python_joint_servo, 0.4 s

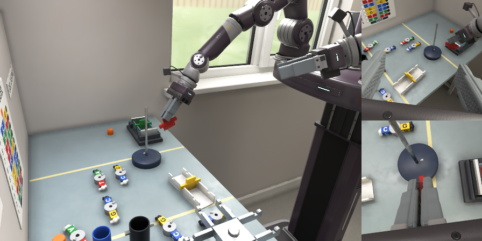R joints 1 18 92 26 -138 -11 -48, 594 -173 151, 59 11 -80, 14 -99 -4, 7. L joints 24 -11 39 131 -71 -58 -167, 410 147 385, 73 -55 -40, -64 -75 -13, 94. Torso joints 861. Base. Camera 902 644 537, -37 -83 -42, -92 39 4
right.servo_j([0.022, 0.314, 1.603, 0.450, -2.404, -0.188, -0.833])
right.gripper.move(0.007)
left.servo_j([0.413, -0.196, 0.678, 2.295, -1.239, -1.009, -2.911])
left.gripper.move(0.094)
torso.move(0.861)
base.move(0.000, 0.000, 0.000)

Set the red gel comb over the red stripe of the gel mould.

right.servo_j([0.229, 0.487, 1.681, 0.198, -1.345, -0.276, -2.005])
right.gripper.move(0.000)
left.servo_j([0.411, -0.179, 0.655, 2.308, -1.231, -1.010, -2.921])
